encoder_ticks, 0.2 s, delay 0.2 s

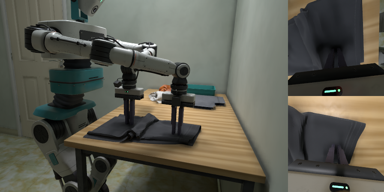R joints 82 3 -99 41 -88 78 -50, 600 -76 797, 0 0 -100, 100 -4 0, 13. L joints 84 3 -104 94 83 -76 0, 368 -51 797, 1 0 -100, -100 4 -1, 13. Torso joints 342. Base. Camera 740 -836 1120, -35 91 -22, 93 36 2
2979,2088,922,2514,1042,2933,1480,13,3008,2086,861,3120,2988,1185,2052,13,342,0,0,2048

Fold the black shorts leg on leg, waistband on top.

2972,2054,926,2437,1046,2934,1437,13,3004,2085,859,3140,2986,1181,2073,13,341,0,0,2048
